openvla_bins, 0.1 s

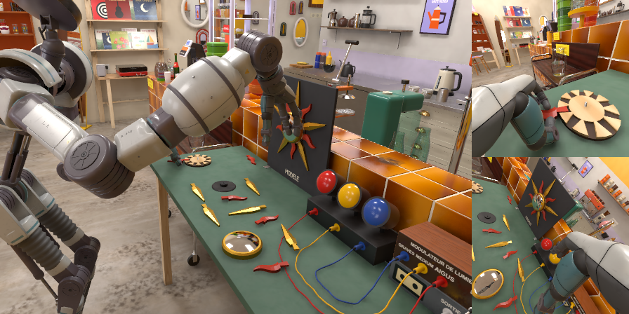R 120 -61 960, 7 97 25, 59 -24 77, 119, tips 21 -14 152, 30 130 154, 6 130 155. L -288 25 1790, 41 72 56, 27 49 -83, 10, tips 25 -36 133, 26 -77 136, 9 -56 79. Base. Camera 707, 2 -93 -38

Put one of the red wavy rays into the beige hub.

128 128 128 128 128 128 255 128 128 128 128 128 128 128 128 128 128 126 127 128 128 128 0 128 130 128 127 126 129 128 128 128 128 128 128
